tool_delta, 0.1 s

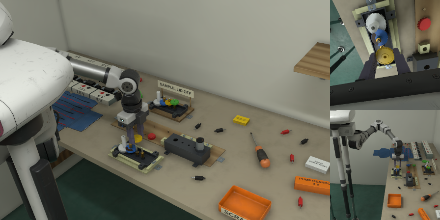R -151 802 1063, 0 100 -1, 60 1 80, 37. Camera 892, -3 55 84, 100 6 0

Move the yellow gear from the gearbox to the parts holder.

R506537501500500500498
